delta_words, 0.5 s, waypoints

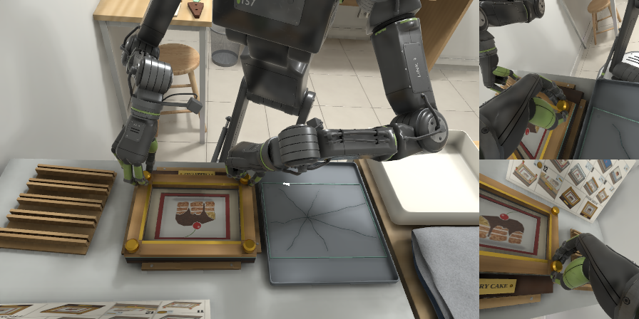R -163 593 464, 0 100 0, -35 1 -94, 19, tips 13 29 124, 24 63 125, 6 64 125, -9 40 61, -21 40 55. L 66 592 471, -1 100 0, 76 1 -65, 18, tips 15 -31 124, 24 -65 126, 6 -63 125, -10 -40 60, -21 -39 55. Base. Camera 1452, 7 75 66, 100 -9 0

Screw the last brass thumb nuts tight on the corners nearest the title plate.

R up 1 ccw 57 open 9t501496500i500505500m501505500r500500502l500500502 L right 1 away 2 tipaway 1 ccw 56 open 9t500505499i500497499m500496499r500500501l500500501
